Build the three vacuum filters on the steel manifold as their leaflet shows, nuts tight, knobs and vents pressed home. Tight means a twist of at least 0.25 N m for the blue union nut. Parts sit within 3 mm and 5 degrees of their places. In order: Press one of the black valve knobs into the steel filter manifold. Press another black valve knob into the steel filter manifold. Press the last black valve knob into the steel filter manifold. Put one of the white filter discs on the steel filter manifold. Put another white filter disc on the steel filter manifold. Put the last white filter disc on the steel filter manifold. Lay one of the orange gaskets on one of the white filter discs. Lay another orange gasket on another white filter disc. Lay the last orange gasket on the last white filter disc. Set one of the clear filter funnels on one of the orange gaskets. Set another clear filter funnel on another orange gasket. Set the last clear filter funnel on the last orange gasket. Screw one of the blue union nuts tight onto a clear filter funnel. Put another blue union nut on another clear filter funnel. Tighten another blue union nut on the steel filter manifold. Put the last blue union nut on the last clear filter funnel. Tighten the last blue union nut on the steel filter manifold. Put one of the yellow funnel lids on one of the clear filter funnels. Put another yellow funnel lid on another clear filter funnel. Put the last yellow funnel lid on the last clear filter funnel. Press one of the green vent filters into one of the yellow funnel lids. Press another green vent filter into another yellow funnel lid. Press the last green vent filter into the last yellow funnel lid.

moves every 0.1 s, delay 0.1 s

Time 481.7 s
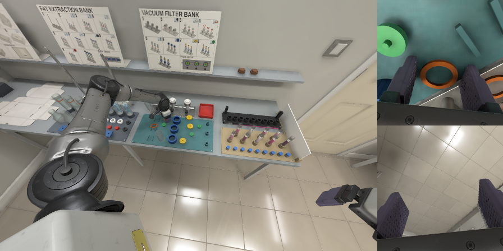C555 R583579246500600500555500417094e599547168 L462679397500600500448500586050e416581354 E555554

hold
L500495500
L500487500
L501472502
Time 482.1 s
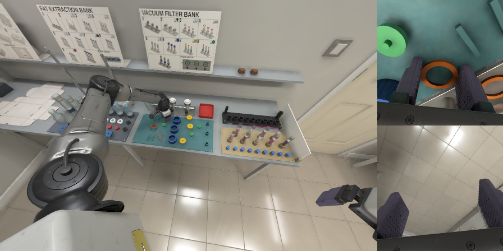C555 R583579246500600500555500417094e599547168 L462678397500600500448500586047e415580354 E555554

L502457504
L504449511
L508449519
L514457530
